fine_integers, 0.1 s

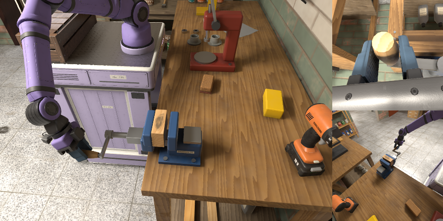R 185 -810 952, 47 -14 -87, -1 99 -16, 31. Camera 526 -1232 1584, -9 71 -69, 99 10 -2
18513,-80994,95156,-619,26461,-2169,3077

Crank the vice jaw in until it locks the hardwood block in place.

18566,-79763,89178,-676,26401,-2643,2599
